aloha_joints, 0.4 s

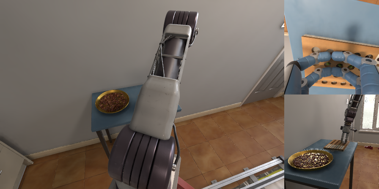R joints 88 59 95 24 20 -159, 267 -615 22, 15 -12 -98, 66 75 0, 0, tips 18 -8 130, 18 8 130, -18 6 131, -18 -6 131. Torso joints 528. Head -69 42. Camera 173 112 707, 27 -70 -66, -93 -36 0
[1.538, 1.036, 1.658, 0.427, 0.348, -2.776, 0.00, 0.018, -0.008, 0.130, 0.018, 0.008, 0.130, -0.018, 0.006, 0.131, -0.018, -0.006, 0.131, 0.528, -1.198, 0.727]

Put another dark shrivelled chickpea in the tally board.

[1.539, 1.041, 1.656, 0.410, 0.335, -2.753, 0.00, 0.018, -0.006, 0.129, 0.018, 0.003, 0.127, -0.018, -0.002, 0.126, -0.018, 0.002, 0.127, 0.527, -1.197, 0.728]
